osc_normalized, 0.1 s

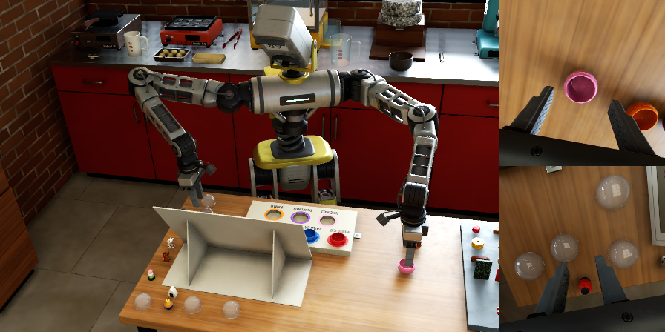R 240 -361 931, 4 10 -99, 94 -34 0, 34. L 579 238 908, 0 0 -100, -97 26 0, 68. Base. Camera 1750 -257 2034, -83 4 -55, 9 99 -7

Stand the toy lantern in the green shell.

[-0.052, -0.098, -0.015, -0.039, 0.016, -0.001, 0.39, 0.000, 0.000, 0.000, 0.000, 0.000, 0.000, -0.24, 0.000, 0.000, 0.000]
